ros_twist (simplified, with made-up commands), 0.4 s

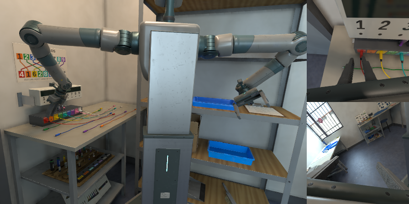R -119 -427 1047, -89 31 -33, 45 66 -60, 128. L 241 760 890, 10 49 -86, 98 -19 1, 27. Base. Camera -889 128 1235, 98 -7 -20, -6 -100 4

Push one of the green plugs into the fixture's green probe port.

right_twist: {linear: {x: 0.000, y: 0.000, z: 0.000}, angular: {x: 0.00, y: 0.00, z: 0.00}}
right_gripper: {position: 0.128}
left_twist: {linear: {x: -0.049, y: -0.017, z: -0.003}, angular: {x: 0.00, y: -0.01, z: 0.70}}
left_gripper: {position: 0.027}
cmd_vel: {linear: {x: 0.000, y: 0.000}, angular: {z: 0.000}}
